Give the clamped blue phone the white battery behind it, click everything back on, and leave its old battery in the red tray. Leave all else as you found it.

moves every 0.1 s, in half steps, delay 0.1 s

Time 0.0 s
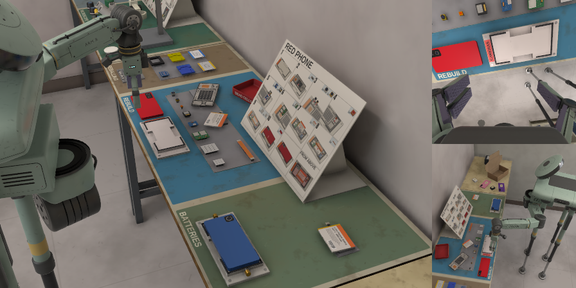C533 R436689601500600500518500402120e374644537

hold
R505500489500496500500
R513500473500490500500
R528500450500480500500
R540500426500472500500e485482483
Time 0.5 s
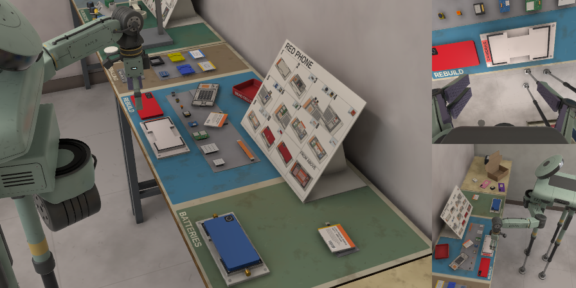C533 R437689598500600500523500403120e373644537

R548500410500466500500e486476481
R551500400500462500500e489492488
R551500400499462498500e494506499
R553502399497462500500e500498500
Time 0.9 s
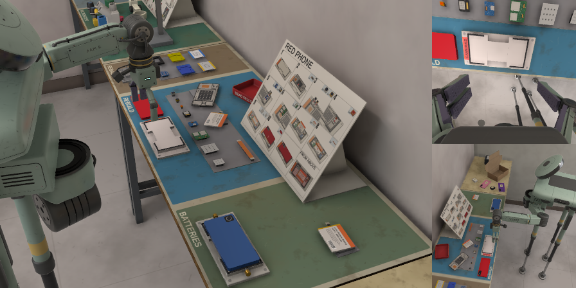C533 R447689579500600501546501411120e370641534

R552500402497462500500e506500505
R552500402497462500500e513504511
R554500401499462498500
R553500399499462498500e525496514
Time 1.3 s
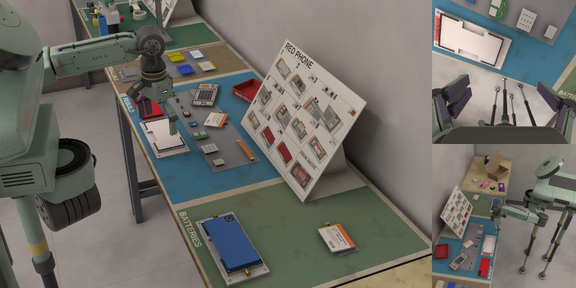C533 R457689561500600501566501425120e371641534

R554500398497460500500e534498520
R554500398497460500500e543494521
R552500402499462498500e549496523
R552500402499464498500e556496526
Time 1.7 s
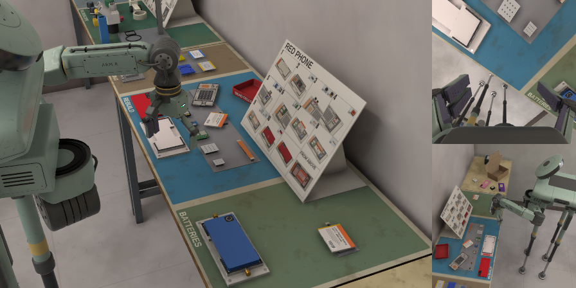C533 R469689538500600501586501449120e378639537

R554500401497462500500e567500530
R554500401497462500500e575490524
R552500402499462498500e585496524
R552500402499462498500e596504526
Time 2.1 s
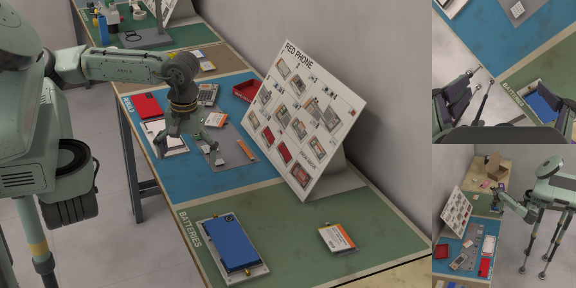C533 R478689520500600501596500471120e391638543

R554500401499462498500e605502522
R554500401499462498500e611498513
R553500399499462498500e619502507
R553500399497462500500e618496495
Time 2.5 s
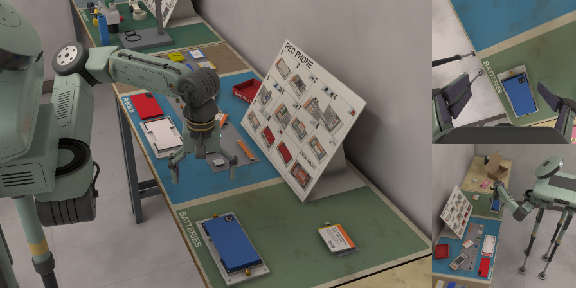C533 R490689497500600501600500502120e412637547

R552500405497462500500e617496486
R550500406499462498500e612490477
R542500422499470498500
R531500445499478498500
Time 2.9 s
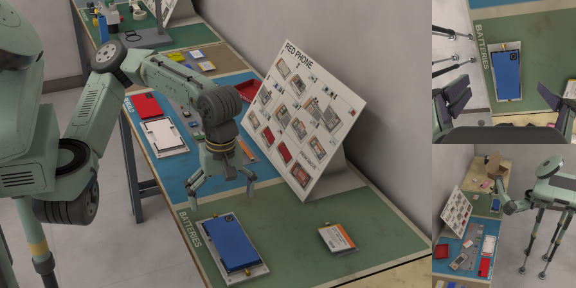C533 R500689477500600501596500528120e437635544

R517500470499488498500
R508500487499494498500
hold
hold
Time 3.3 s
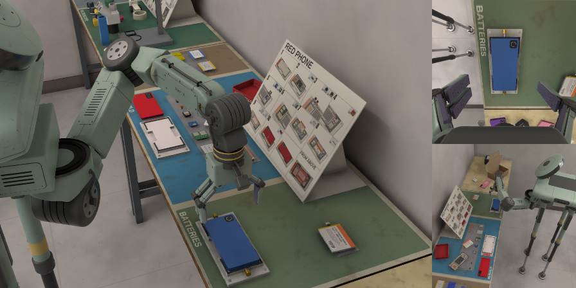C533 R503689471500600500594500535120e445632540

R501514502500500500467
R501532502
R501554502
R500564503
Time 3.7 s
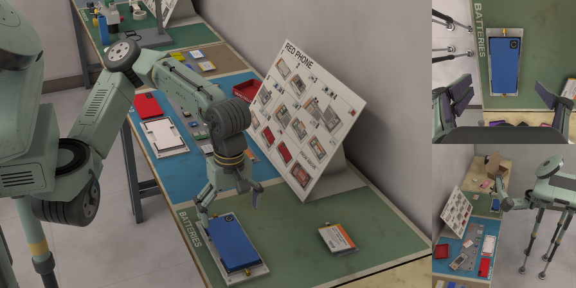C533 R504694472500600500593500536110e445633541

R500556503
R501540502
R501520502
hold
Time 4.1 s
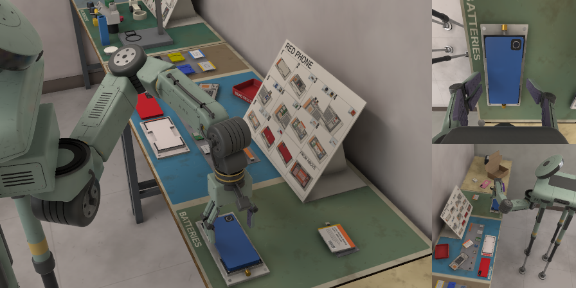C533 R504704472500600500593500536087e447638542

hold
hold
R498510501
R500522503
R500528503
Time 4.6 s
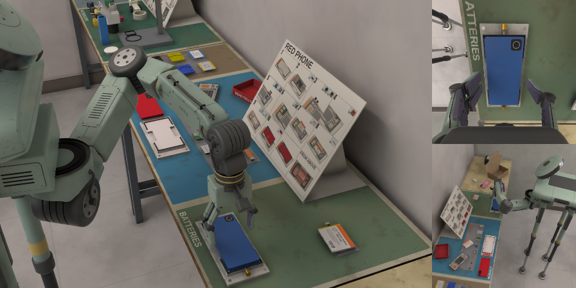C533 R504705472500600500593500536087e447638542

R498524501e500504500
R498522501e500502500
R498518501
hold
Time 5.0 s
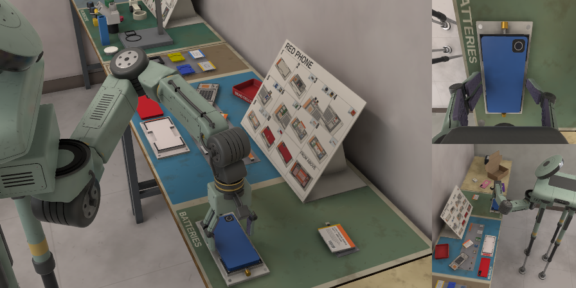C533 R503711473500600500593500536087e447640543

R500504500
hold
hold
R500500500500500500480
hold
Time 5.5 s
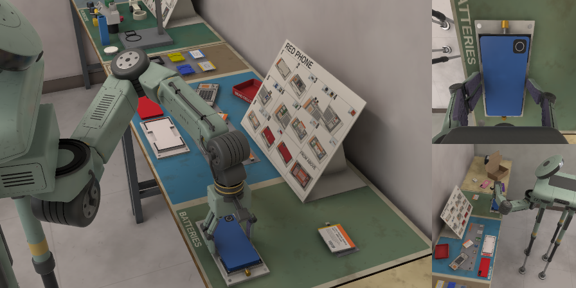C533 R503712473500600500593500536087e447640543

hold
hold
hold
hold
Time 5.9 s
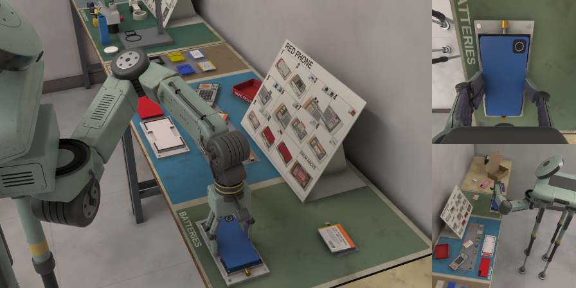C533 R503712473500600500593499536075e447640543

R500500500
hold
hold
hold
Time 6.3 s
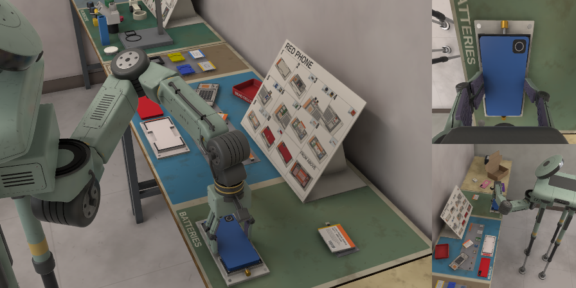C533 R503712473500600500593499536075e447640543

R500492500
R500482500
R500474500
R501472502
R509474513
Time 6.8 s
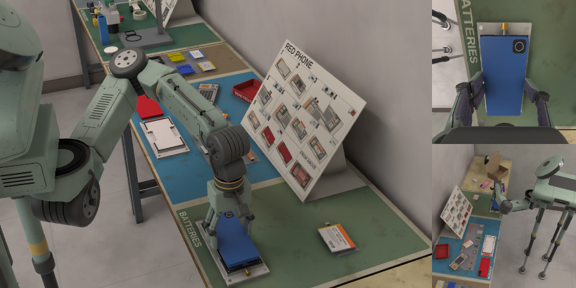C533 R503708473500600500593500536075e447639543

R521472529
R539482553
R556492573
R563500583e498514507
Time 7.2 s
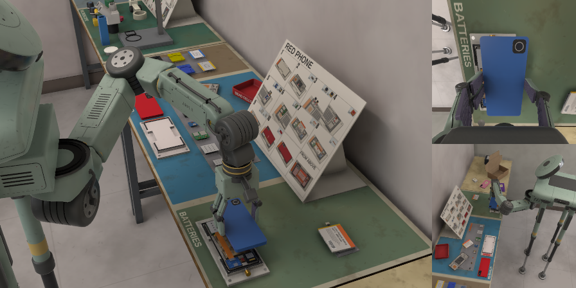C533 R509704481500600500593500536076e445639543

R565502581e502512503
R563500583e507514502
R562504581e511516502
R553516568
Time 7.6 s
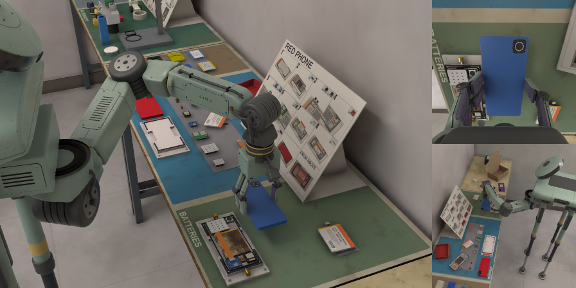C533 R523704498500600500593500536075e445643545

R540534550
R523548528
R509554508
R500544500
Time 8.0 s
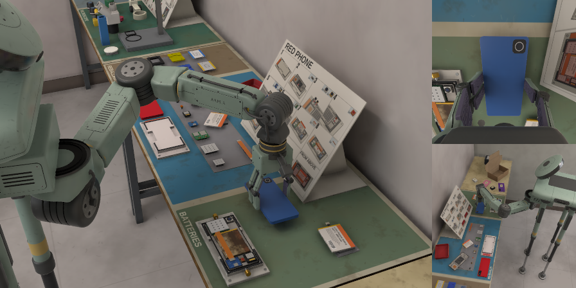C533 R530711507500600500593500536075e448648545

R499528498
R500514500
hold
hold
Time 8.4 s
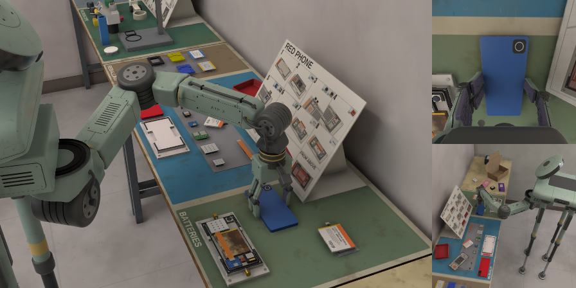C533 R530716507500600500593500536075e448651546

R500502500498500501512
hold
hold
hold
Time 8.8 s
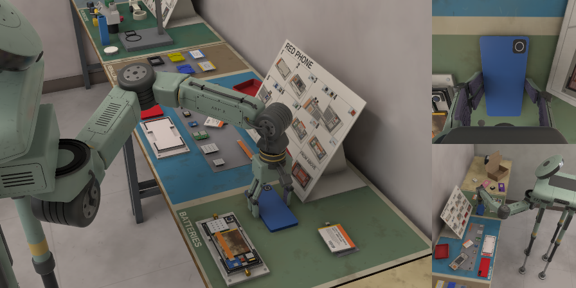C533 R530717507500600500593500536083e448652546

hold
hold
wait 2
R500480500e498484497
R499460498e494472495
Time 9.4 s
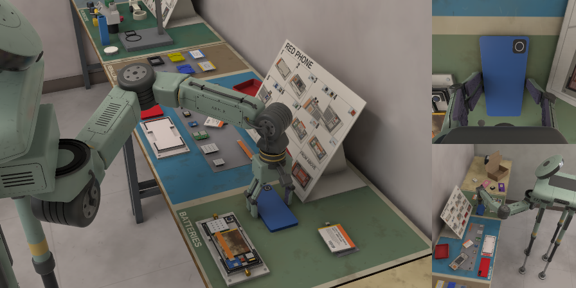C533 R530716507500600500593500536087e448652546

R491444494
R478444484500500500465
R452462466
R428484449
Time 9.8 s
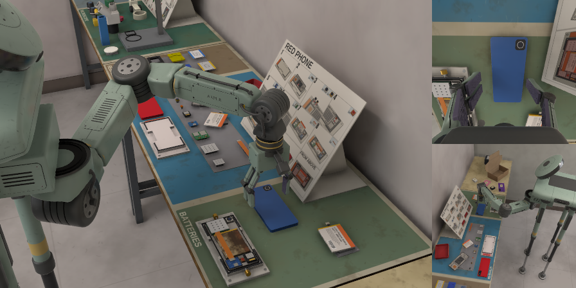C533 R527705504500600500593500536084e446646545

R415498438e458482506
R411502436e458480504
R412504438
R417504442
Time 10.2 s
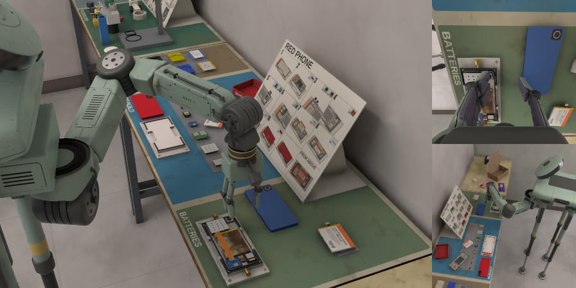C533 R509705492501600500593499536052e438642547

R434502451
R454502467
R475502483
hold
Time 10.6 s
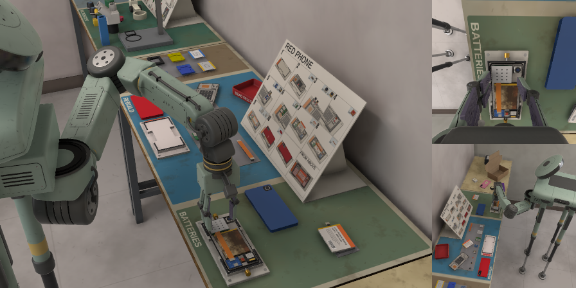C533 R497705484501600500593499536052e433640547

hold
hold
R500512500500502500500
R500524500
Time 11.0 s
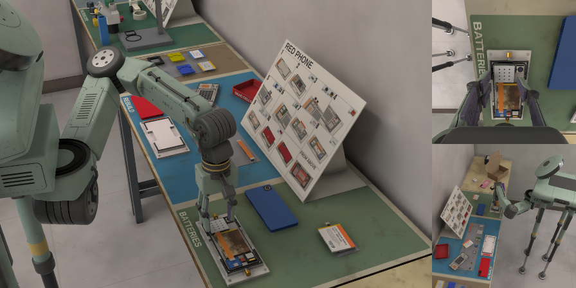C533 R497705483500600500593500536052e432640547

R502526499
R502522499
R500512500
hold
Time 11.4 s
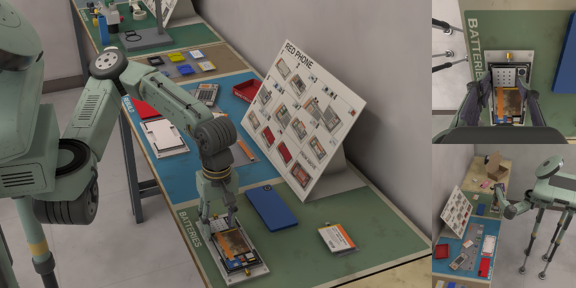C533 R497710483500600500594500535052e433642548

hold
R500500500500500500480
hold
hold
hold
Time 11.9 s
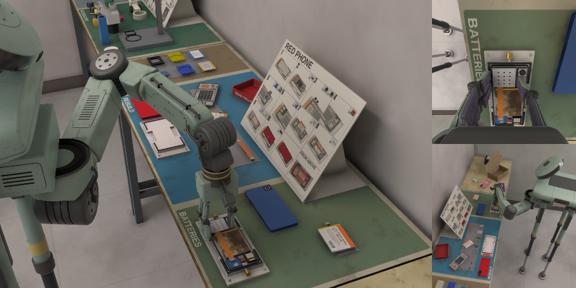C533 R497710483500600500594500535048e433643548

hold
hold
hold
hold
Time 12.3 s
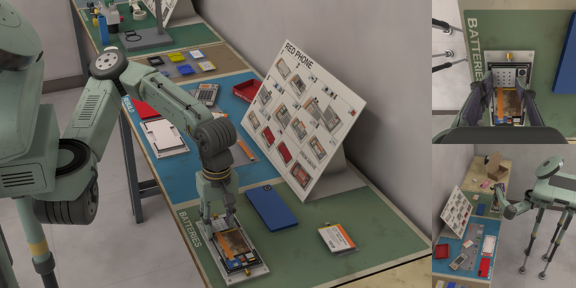C533 R497710483500600500594500535043e433643548

hold
hold
R500492500
R500482500e496484495
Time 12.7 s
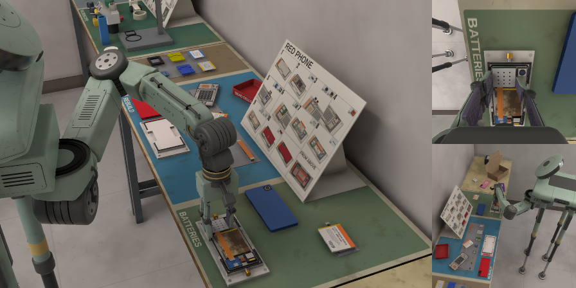C533 R497710483500600500594500535043e433643548

R500468500e495480494
R499456506
R503460535
R513484568
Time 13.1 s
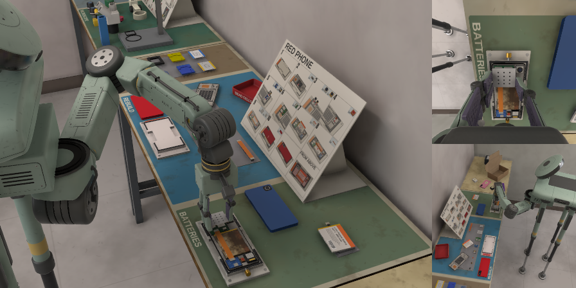C533 R497705484501600500594499535043e432640547

R517494594
R517500601
R515518591e464520509
R511534569
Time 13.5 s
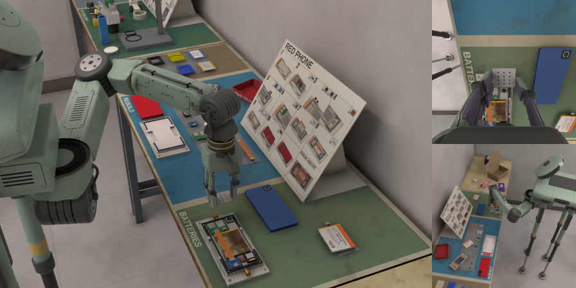C533 R500703503500600499594500535043e423645550

R506548538
R502556513
R500546500
R499532498
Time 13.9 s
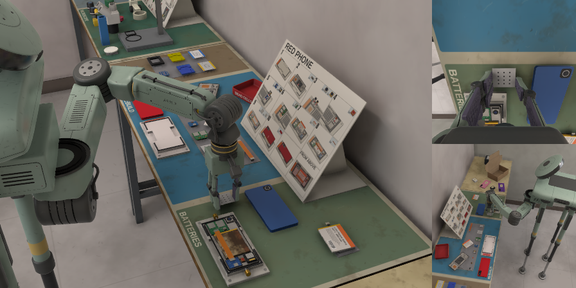C533 R501714510500600500594500535043e421649551

hold
R502506499
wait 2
R500506500500500500510
R500506500500500500509
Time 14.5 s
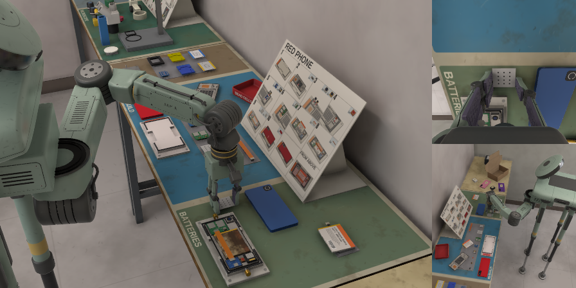C533 R501715510500600500594500535043e421651552

hold
hold
hold
hold
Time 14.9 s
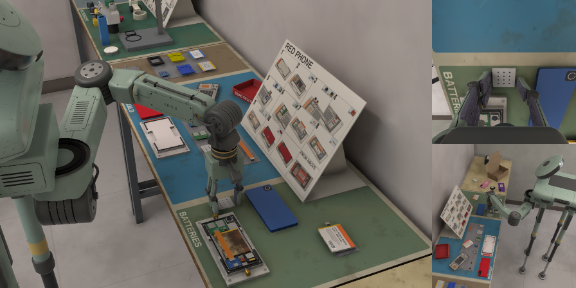C533 R501716510500600500594500535052e421651552

hold
hold
R499486498
R500468497
R502448489
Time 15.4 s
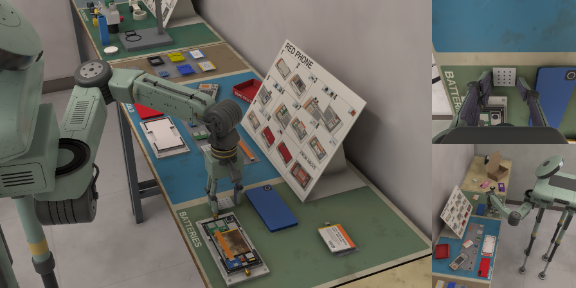C533 R501714510500600500594500535052e421651552

R501446474500500500513e512466489
R506462444e531464487
R507484415
R508500400
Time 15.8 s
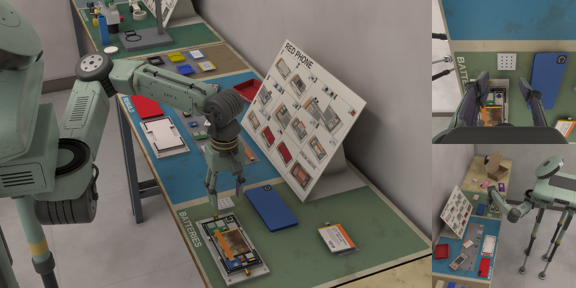C533 R502705502500600500594500535062e424645550

R507504395
R507504398e577480476
R507504405e573476471
R506504424
